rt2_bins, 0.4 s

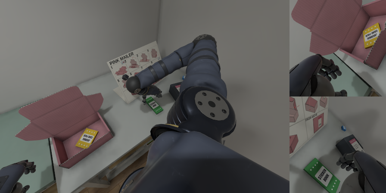R 305 -430 904, -6 -3 -100, -21 -98 4, 78, tips 15 0 125, 21 93 126, 4 93 125, -12 94 121, -28 95 107. L 448 147 937, 23 14 -96, -76 64 -9, 34, tips 15 -22 124, 21 -71 125, 4 -71 126, -12 -71 121, -27 -74 109. Base. Head -55 50. Camera 94 -64 1419, 37 -53 -76, -82 -57 0

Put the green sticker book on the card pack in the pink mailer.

0 120 106 105 131 120 100 47 128 128 128 128 128 128 128 128 128 128 128 128 128 128 128 128 128 128 128 128 128 166 128 128 128 128 128 128 128 128 128 128 128 128 128 128 128 128 128 128 128 128
